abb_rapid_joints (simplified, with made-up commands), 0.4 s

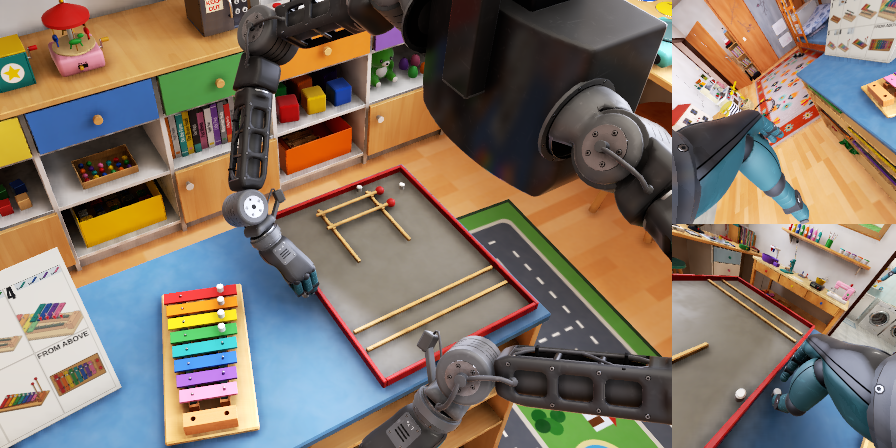R joints 46 53 -97 95 107 -46 -82, 288 -188 35, -19 -2 -98, -26 97 3, 12, tips 15 28 124, 15 66 126, 6 43 74, -10 40 66. L joints 33 83 -62 130 30 -52 67, 429 319 239, 0 0 -100, -100 0 0, 96, tips 15 12 123, 21 -106 124, 4 -106 125, -13 -107 122. Torso joints 509. Camera 716 664 1171, -36 -61 -71, -86 50 1
T_ROB_R: MoveAbsJ [46.0,53.2,-97.3,94.8,107.0,-45.7,-81.7], v10, fine, tool0;
T_ROB_R: g_MoveTo 11.7;
T_ROB_R: Set_thumb [14.6,27.8,124.3];
T_ROB_R: Set_index [15.3,65.7,125.7];
T_ROB_R: Set_middle [6.3,43.3,74.2];
T_ROB_R: Set_ring [-10.0,40.4,66.0];
T_ROB_L: MoveAbsJ [32.7,82.9,-62.2,130.2,30.1,-52.1,66.8], v10, fine, tool0;
T_ROB_L: g_MoveTo 96.0;
T_ROB_L: Set_thumb [15.1,12.0,123.1];
T_ROB_L: Set_index [21.1,-105.6,124.2];
T_ROB_L: Set_middle [4.0,-106.2,125.3];
T_ROB_L: Set_ring [-12.5,-106.9,121.5];
Set_torso [508.9];

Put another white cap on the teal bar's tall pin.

T_ROB_R: MoveAbsJ [44.9,52.1,-97.0,92.7,107.3,-45.3,-83.1], v30, fine, tool0;
T_ROB_R: Set_thumb [14.7,27.9,124.4];
T_ROB_R: Set_index [15.2,65.4,125.7];
T_ROB_R: Set_middle [6.2,43.4,74.2];
T_ROB_R: Set_ring [-10.0,40.4,65.2];
